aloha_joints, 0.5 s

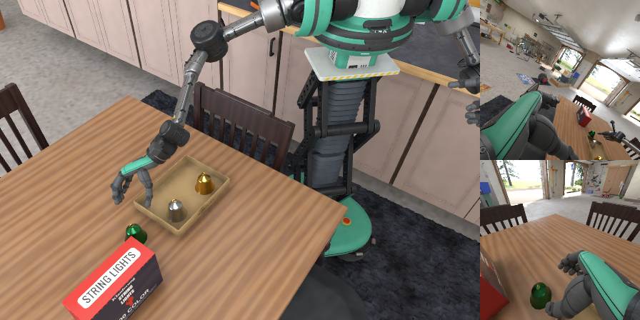R joints -17 69 7 73 24 -51 125, 383 -760 1013, 54 -17 -82, -29 -96 0, 69, tips 15 5 124, 21 88 125, 4 89 126, -12 89 122, -28 90 109. L joints 29 30 -12 115 85 -61 43, 450 36 1322, -21 -92 -33, -96 26 -13, 96, tips 15 12 123, 21 -106 124, 4 -106 125, -13 -107 122, -28 -104 102. Torso joints 436. Camera 1047 -583 1836, -68 12 -72, 17 99 1
[0.508, 0.520, -0.216, 2.009, 1.481, -1.072, 0.757, 1.00, 0.015, 0.012, 0.123, 0.021, -0.106, 0.124, 0.004, -0.106, 0.125, -0.013, -0.107, 0.122, -0.028, -0.104, 0.102, -0.294, 1.209, 0.121, 1.275, 0.425, -0.881, 2.173, 0.71, 0.015, 0.005, 0.124, 0.021, 0.088, 0.125, 0.004, 0.089, 0.126, -0.012, 0.089, 0.122, -0.028, 0.090, 0.109, 0.436]

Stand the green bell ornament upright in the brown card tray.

[0.508, 0.520, -0.216, 2.009, 1.481, -1.072, 0.757, 1.00, 0.015, 0.012, 0.123, 0.021, -0.106, 0.124, 0.004, -0.106, 0.125, -0.013, -0.107, 0.122, -0.028, -0.104, 0.102, 0.111, 1.051, -0.131, 0.994, 0.303, -0.795, 2.072, 0.60, 0.015, 0.012, 0.124, 0.021, 0.084, 0.125, 0.004, 0.084, 0.126, -0.012, 0.084, 0.122, -0.028, 0.086, 0.109, 0.436]
